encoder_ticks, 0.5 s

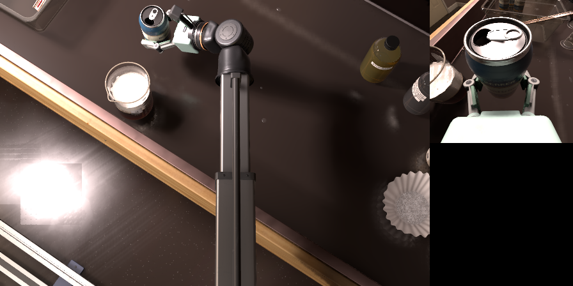R joints -33 85 208 204 65 -70 90, 738 668 125, -19 88 -43, 97 24 7, 64. Torso joints 647. Camera 254 186 1412, 24 15 -96, 55 -84 1
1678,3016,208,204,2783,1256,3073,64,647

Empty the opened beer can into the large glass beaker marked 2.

1678,3016,208,204,2784,1256,3072,62,647
